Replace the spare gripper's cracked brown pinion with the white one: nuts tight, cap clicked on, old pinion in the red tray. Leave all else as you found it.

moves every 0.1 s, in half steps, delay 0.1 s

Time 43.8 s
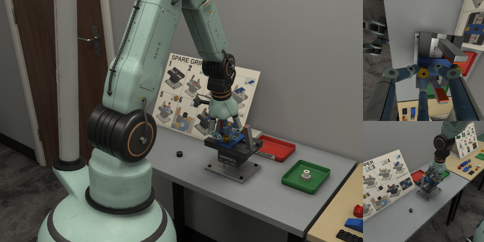C526 R524657540510599513583484554020t500482646i515510646m483509646e489524492

R503498501489388485500
R503498501488388483500i483487490m520492489
R503500501488386483500
R503500501488386483500
R503498501488388483500
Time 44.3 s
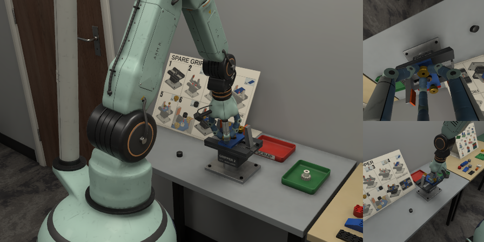C526 R524657540510599513489488599020t500482646i515509646m483509646e489524491

R503500501488386483500
R503500501489388485500i481490489m516490490
R503500501489386485500
R503500503488386483500
R503500503488386483500
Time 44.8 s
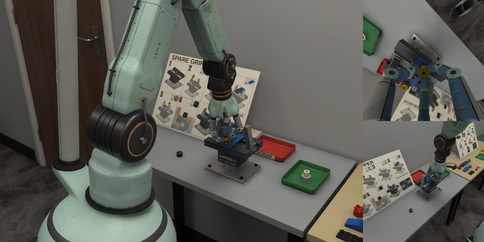C526 R524657540510599513408504538020t500482646i517508647m486510645e489524491

R503500503488386483500i480491489
R503500503489388485500
R503500503490394484500
R503500503494434489500
R501500504499476496500m516488490
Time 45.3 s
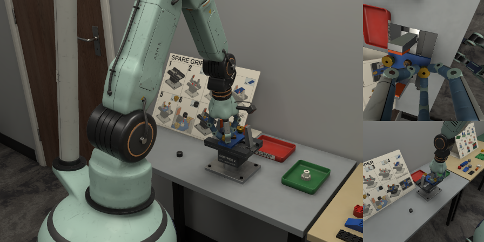C526 R524657540510599512417515446020t500482646i517509646m485510646e489524491

hold
hold
R501484504
R498470505502504499500
R479468512503522503500
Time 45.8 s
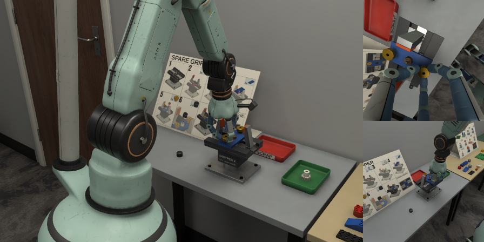C526 R525656540510599512430516430020t500482646i516509646m484509646e488523491

R457478517503542508500
R446492522504568511500
R443506524505590515500
R444516523505598515500
R448520522503600516500
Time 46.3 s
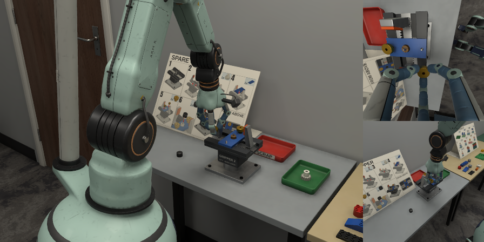C526 R514651545509599511405512473020t500482646i516509646m484509646e483521490

R448524522503600514500
R450530519503602514500
R453534518502600512500m517491490
R458538519502602512500
R460544518501602510500
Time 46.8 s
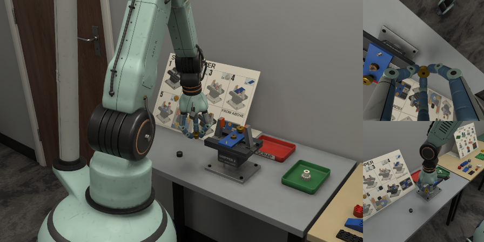C526 R500659550506600506421501561020t500482646i516509646m484509646e482525499

R463548517501602510500
R468550513501600508500
R473552509498600507500
R480558509498596507500
R485560507500588506500
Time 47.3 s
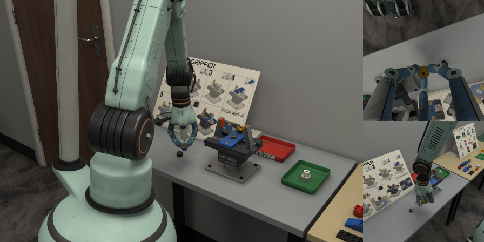C526 R490672554502600502505498600020t500482646i516509646m484509646e482533512

R491556503499562504500
R496548501499532503500
R500538500500512500500
R500528500
R499514498
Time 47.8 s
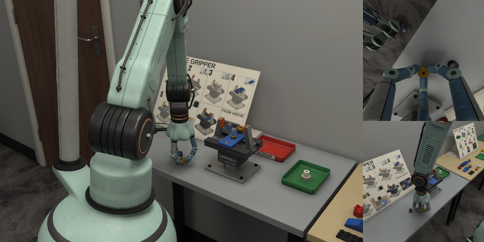C526 R488686555500600500551500586020t500482646i516509646m484509646e485543523

hold
hold
hold
Rt500507497i491494496m509495496
Rt500499500i499500500m501500500
Rt500498500i502501500m498501500
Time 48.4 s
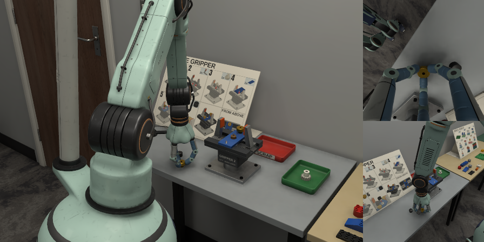C526 R488688555500600500550500586021t500482646i516509646m484510646e485544524

Rt500496500i503502500m497502500
hold
Ri502501500m498501500
Rt500498500i502501500
hold
R501488502m499500500
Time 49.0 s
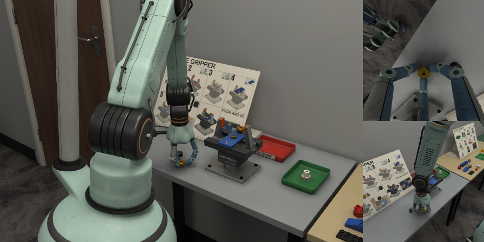C526 R488688555500600500550500586030t500477646i520511646m480512646e485544524

R501468502t500499500
R502442499500516500500i501500500
R506420498498542501500
R511408501497568503500
R518410502495590504500
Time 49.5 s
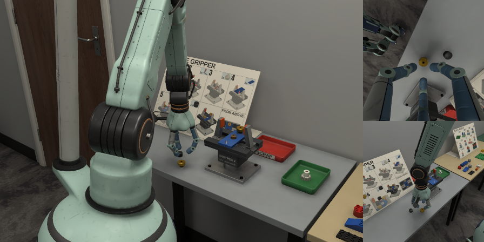C526 R489673555500600500568500574032t500476646i521512646m479512646e483536516

R526416502492600503500
R534418501492604501500
R543422502492604501500
R552430503492604501500
R563438504491604499500
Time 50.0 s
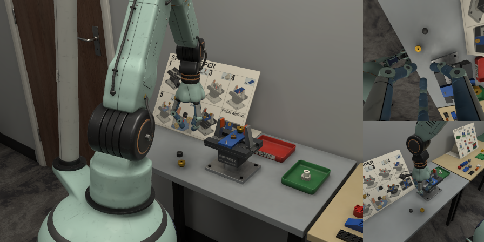C526 R496653555496600496600504498032t500476646i521512646m479512646e482526502

R571446503489604498500
R577460503488604496500
R584474505487604494500
R586488505487602494500
R588502504487604494500
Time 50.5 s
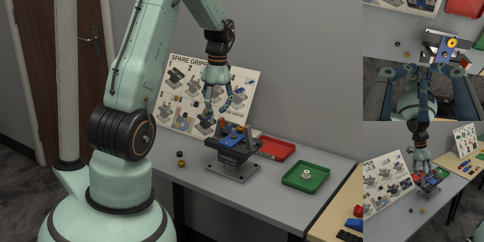C526 R516640556493599491553496415032t500476646i521512646m479512646e488527499

R584524503487598492500
R578546505487592492500
R556558504491568492500
R532562502496538495500
R511554501499514496500
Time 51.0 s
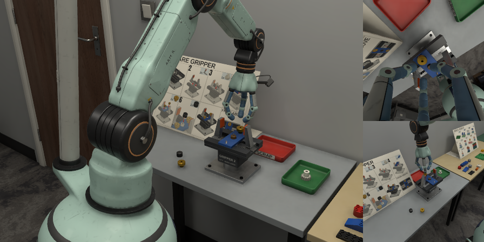C526 R537648557489599487470484406032t500476646i521512646m479512646e500538507

R500544500
R498530501
hold
hold
hold
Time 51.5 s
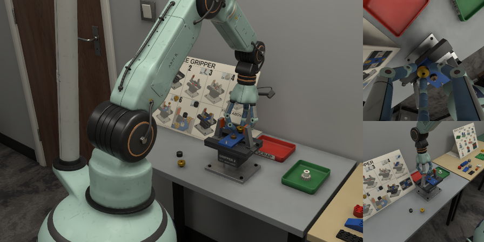C526 R538658557490599487464484408032t500476646i521512646m479512646e503542510

R500500500
Rt500504500i496498500m503498500
R500500500500498500500
R500500500501494502500t500504500i496498500
R501500502501486502500t500504500i496498500m503498500
R500500500503472503500t500504500i496498500m504498500
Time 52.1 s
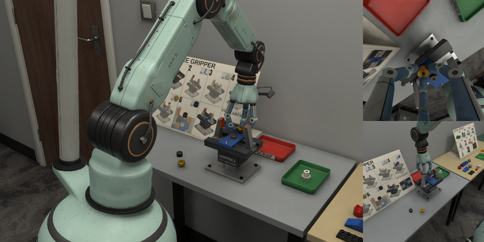C526 R538658557490599487466484407025t500479646i518510646m482510646e503542510

R500500500507438508500t500501500i499499500m501500500
R500500500508404512500t500506497i492494495m509496496
R500502500511388513500t500512494i485490491m516492491
R500500500511386515500t500516492i481488488m521490488
R500500500511386515500i482489489
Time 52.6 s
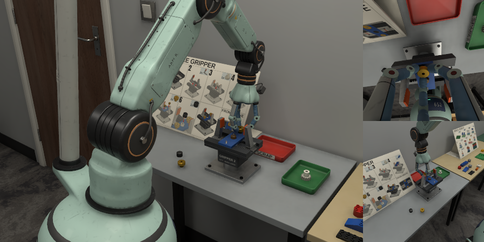C526 R538658557490599487532491406022t500481646i515509646m482509646e503542511

R500500500511386515500
R500498500511386515500i483490490
R500498500511386515500
R500498500511384515500
R499498498511386515500
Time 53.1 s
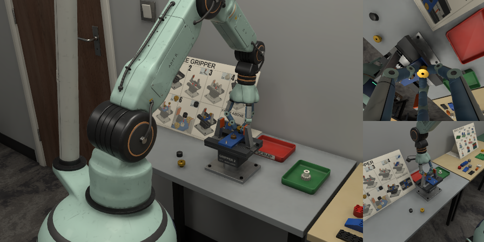C526 R538658558490599487596506473020t500481646i515509645m483508646e503543511

R499498498511384515500
R502500499511384515500
R502500499511386515500t500516492i483490491m518492491
R502498499511386515500
R500498500511384515500
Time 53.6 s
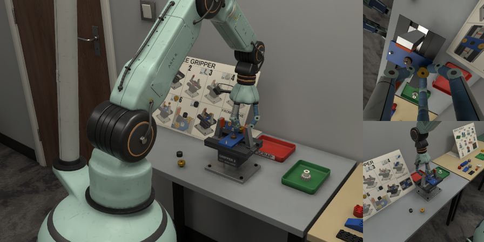C526 R538658558490599487567516572020t500481647i516508645m484508644e503542510

R500500500511386515500
R500500500509386514500i480490489m515491492
R500500500509384514500
R500500500511386515500
R500500500511386515500
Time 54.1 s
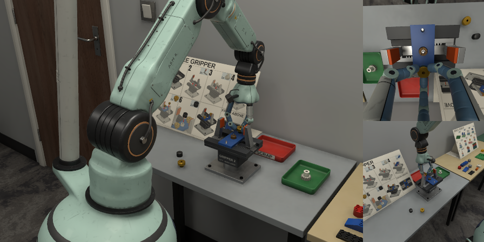C526 R538658557490599487466509594020t500482646i517508646m486509644e503542511

R500500500511386513500
R500500500509384514500i479489487m514490493
R500500500510384516500
R500500500511388515500
R500500500511386515500
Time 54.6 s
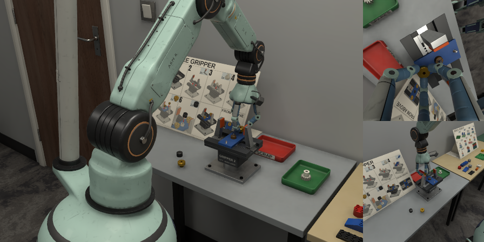C526 R538658557490599487401490503020t500483645i517509647m485510645e503542511

R500500500509392514500
R500500500505432509500t500513493m516489491
hold
hold
R500500500500500500500
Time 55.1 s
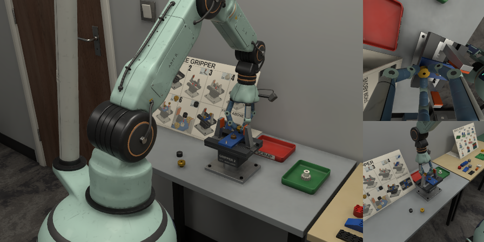C526 R538658558489599487425484436020t500483645i516510647m484510646e504542511

hold
R500500500500502500500t500510496i484491491m513491493
R500498500497512499500t500503499i495497497m505497498
R500498500497528497500t500499500i501500500m499500500
R500496500493562492500t500497500i503502500m497501500
R499492498490596489500t500497500m497501500
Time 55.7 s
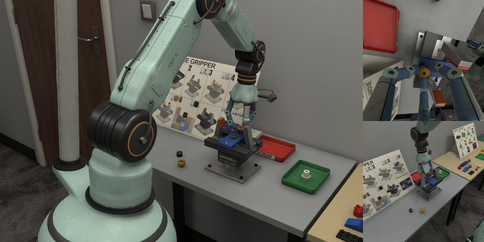C526 R538657558489599487419484444023t500482645i518510647m483511646e503542510

R500492500489612487500
R500496500489616485500
R500500500487616486500t500499500i502501500m499500500
R500500500487616487500t500498501m499500500
R500500500489616487500t500497501
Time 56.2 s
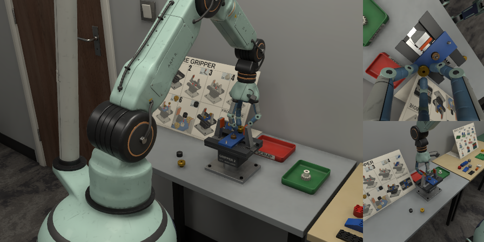C526 R538656557490599487413497550029t500479645i520512647m480512646e503542510

R500500500489616485500m499501501
R500500500487614486500
R500500500489616485500
R500500500489616485500
R500500500489616487500
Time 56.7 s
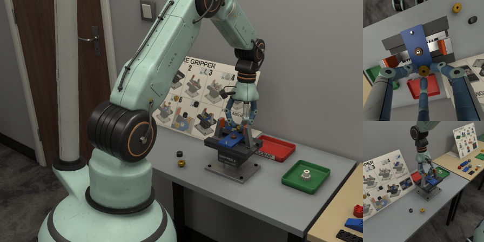C526 R538656557490599487506513599032t500476646i521512647m479513647e503542510

R500500500489614487500
R500500500489616485500
R500500500489616485500
R500500500489616487500
R500500500489618487500
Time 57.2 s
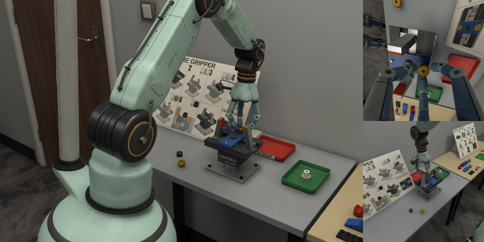C526 R538656557490599487591514538032t500476646i521512647m479513647e503542510

R500500500489614485500
R500500500489616485500
R500500500489616485500
R500500500489614487500
R500500500489616487500
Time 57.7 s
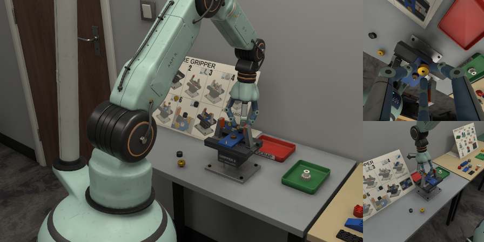C526 R538656557490599487583501444032t500476646i521512647m479513647e503542510

R500502500489614485500
R500504500487614486500
R500508500487616486500
R500508500489610487500
R500504500495568491500
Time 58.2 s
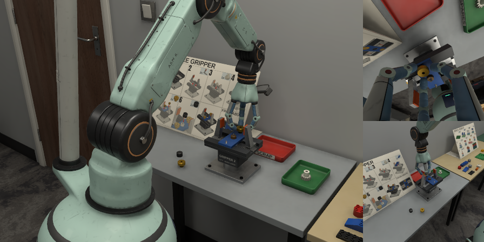C526 R538657557489599487477485404032t500476646i521512647m479513647e503542510

hold
R500500500
hold
Rt500504501i495497500m505497500
R500500500500498500500
R500500500500494500500t500505500m505496500
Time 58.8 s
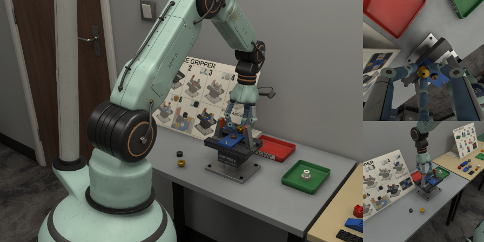C526 R538657557490599488459484410028t500478647i519511647m481512647e503542510

R500500500501486502500t500506500i495497500m501499500
R500500500501472504500t500502499i499499499m502498499
R500500500507438508500t500506497i492495496m510495495
R498500501510404511500t500511494i487491492m517492491
R500500500511386513500t500512494i485490492m518491491
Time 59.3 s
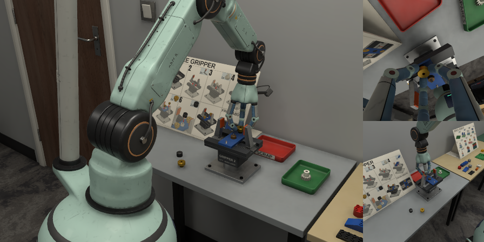C526 R538657557489599487484486402023t500481647i516510647m482510647e504542510

R500500500511384515500t500513494i484490491m518491490
R500498500511384515500t500514493i483490490m520490489
R500498500511384515500t500515493i482489490
R500498500511384515500i483489490m521490488
R500498500511384515500
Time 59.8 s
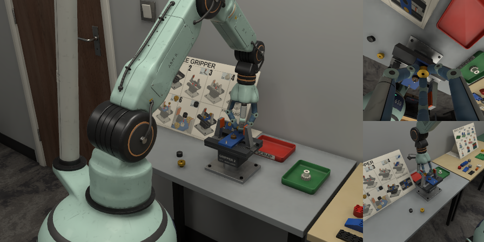C526 R538658558490599487586502449020t500482647i515509646m483509647e503542511

R500498500511384515500
R500498500511384515500
R500498500511386515500
R500498500511386515500t500517492i483491491m520491490
R500498500511384515500
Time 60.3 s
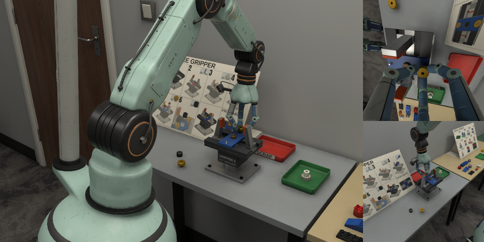C526 R538657558490599488584515553020t500481647i515508646m484508646e503542510

R500500500510384516500
R500500500510384516500
R500500500511386515500
R500500500511384515500i481490489m518491491
R500500500511384515500
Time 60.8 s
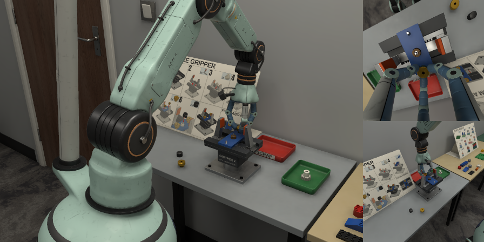C526 R538657557490599488490511599020t500481647i517508647m485509646e503542510

R500500500510384516500
R500500500509384514500
R500500500511386513500
R500500500511384515500i479490487m516489491
R500500500511384515500
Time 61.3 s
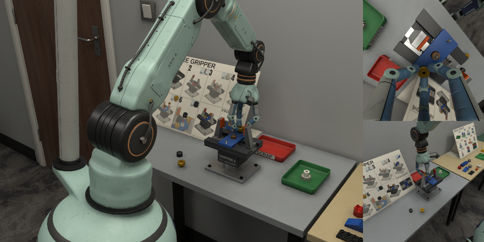C526 R538657558490599488407495536020t500482646i517509647m486510646e503542510

R500500500511384515500
R500500500510384516500
R500500500509394514500
R500500500507432508500
hold
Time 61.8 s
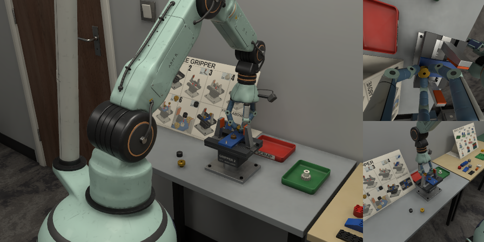C526 R538657558489599487422484439020t500483646i516510647m484510647e504542510

Rt500511495i483489490m516490492
R499500498498500501500t500509496i485490492m513492494
Rm513492493
R500500500500502500500t500507497i489493494m511494495
R500500500499512498500t500503499i496498498m504498498
R500498500497526497500t500499500i501501500m499500500
R500494500491562492500t500497500i502502500m497501500
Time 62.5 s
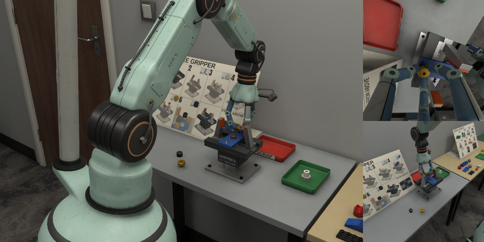C526 R538657558490599488423484439021t500483646i516510647m484511647e503542510

R500492500490598489500t500495500i504503500m496502500
R500494500489614487500t500494500i504502499m495502499
R499496498489614487500t500496500m497501499
R500498500487618486500
R500500500487618486500m500499500
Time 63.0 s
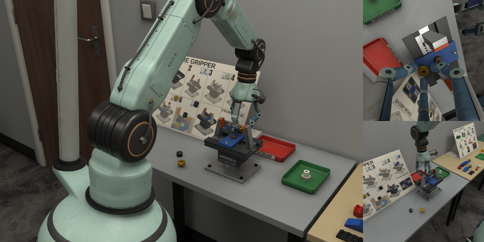C526 R538656557489599488402492519033t500476646i521513647m479513646e503541510

R500502500489616485500i500499500
R500500500489616485500
R500500500489618487500
R500500500489618487500
R500500500487616486500
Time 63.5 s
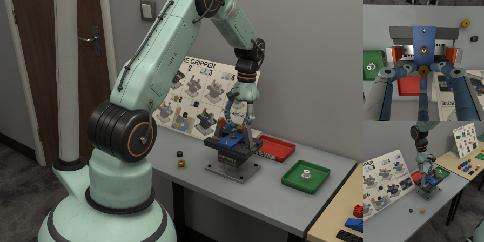C526 R538656557490599487462508592033t500476646i522512647m479512646e503541510

R500500500487614486500
R500500500489616487500
R500500500489616487500
R500500500489616485500
R500500500489616485500
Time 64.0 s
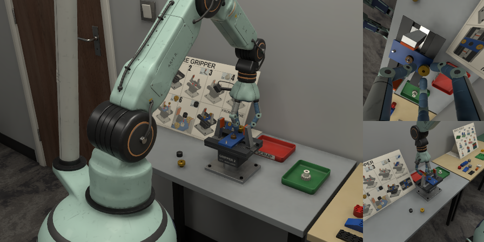C526 R538656557489599487573517566033t500476646i522512647m479512646e503542510

R500500500489616485500
R500500500489614485500
R500500500489614485500
R500500500489614487500
R500500500489616487500
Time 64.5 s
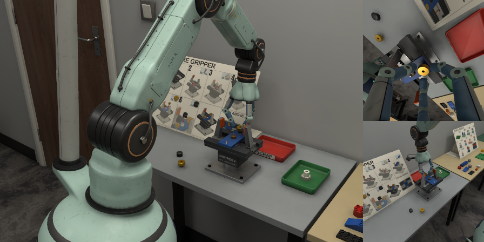C526 R538656557490599487593505463033t500476646i522512647m479512646e503542510

R500500500489616485500
R500502500489616485500
R498504501489614485500
R500508500489616485500
R500508500489610487500
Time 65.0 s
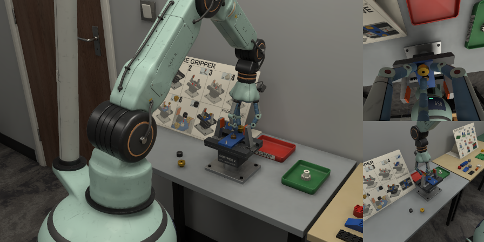C526 R538656557490599487510488401033t500476646i522512647m479512646e503542510

R500504500493568492500
hold
hold
hold
R500500500500498500500t500504500i496498500m504498500
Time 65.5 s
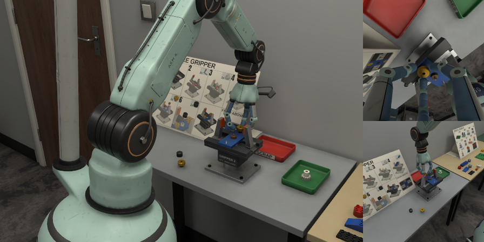C526 R538657557490599487458484411033t500476646i522512647m479512646e503542510

R500500500501494502500
R500500500501486502500t500504500i496498500m504498500
R500500500503472503500t500504500i496498500m504498500
R500500500507438508500t500504500i496498500m501500500
R500500500510404511500t500502501i499500500
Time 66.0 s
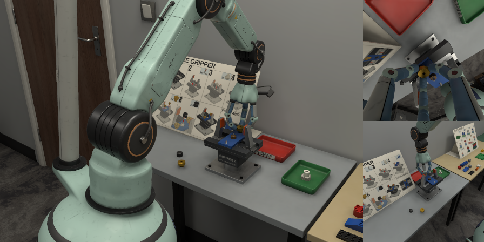C526 R538657558490599487475485404024t500480646i517510647m482510647e503542510

R500500500511386513500t500504498i493495496m508496496
R499500498511386515500t500510495i487491492m516492492
R499500498511386515500t500515492i482488489m522489488
R500500500511384515500m520490489
R500500500511384515500
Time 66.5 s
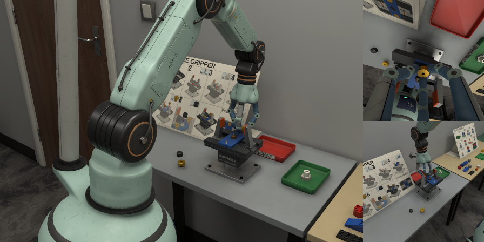C526 R538657557490599487572499431021t500481646i516509646m483509646e503542510

R500498500511384515500i483490491
R500498500511384515500
R500500500511386515500
R500500500511384515500
R500498500511384515500
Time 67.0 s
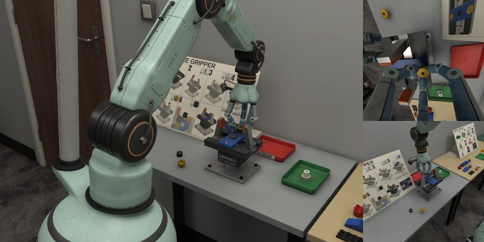C526 R538657557490599487594514532020t500481646i516509645m484508646e503542510

R500498500511384515500t500515492m517492491
R500500500511384515500
R500500500511382515500
R500500500511382515500
R500500500511382515500m515491493
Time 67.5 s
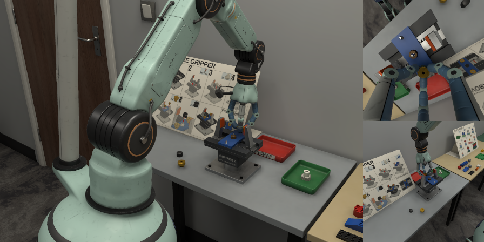C526 R538657557490599488512514598020t500481646i517508646m485509645e503542510

R498498501510384516500
R498500501510386516500i480491489m514491493
R500500500511384515500
R500500500511384515500
R500500500511382513500
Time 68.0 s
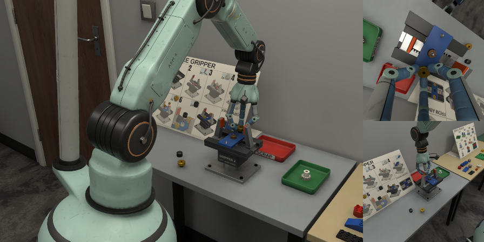C526 R538657557490599488417498556020t500482646i517509647m485509645e503542510

R500500500511384513500
R500500500510384516500
R500500500510384516500i481488488m515489492
R500500500511392513500
R499500498507432508500
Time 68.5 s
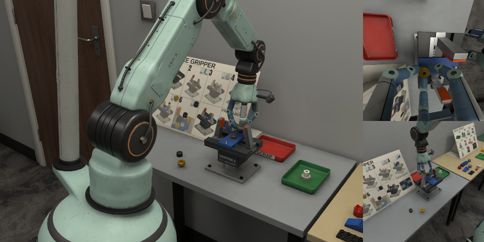C526 R538657558489599487409485462020t500483645i516510647m484510646e503542510

hold
R500500500500496500500
hold
R500500500498502501500t500510496i486491492m513492494
R500498500497512499500t500503499i495497498m505497498
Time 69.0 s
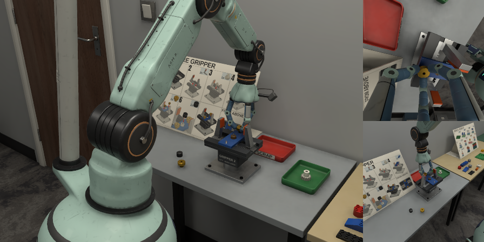C526 R538657557490599488425484436020t500483645i516510647m484509646e503542510

R500498500497526497500t500499500i501501500m499500500
R500496500493562492500t500497500i502502500m497501500
R500492500490598489500t500497500i502502500m496501500
R500492500489614487500
R500496500489614485500
